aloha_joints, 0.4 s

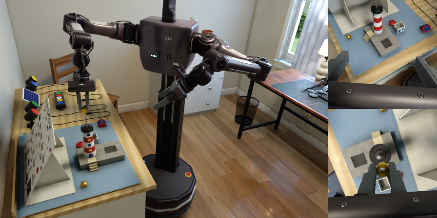R joints 108 45 -104 94 -72 7 -70, 576 -192 295, 24 14 -96, 50 -86 0, 20. L joints 68 66 -54 112 -62 23 -118, 491 129 364, 17 -75 -63, -98 -19 -4, 110. Torso joints 810. Base. Camera 1403 462 879, -82 -28 -50, -35 94 5
[1.180, 1.158, -0.950, 1.958, -1.089, 0.409, -2.064, 1.00, 1.884, 0.784, -1.824, 1.638, -1.251, 0.126, -1.219, 0.18, 0.810, 0.000, 0.000, 0.000]

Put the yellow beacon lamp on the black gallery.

[1.180, 1.160, -0.949, 1.960, -1.090, 0.411, -2.062, 1.00, 1.877, 0.731, -1.832, 1.589, -1.226, 0.136, -1.244, 0.14, 0.809, 0.000, 0.000, 0.000]
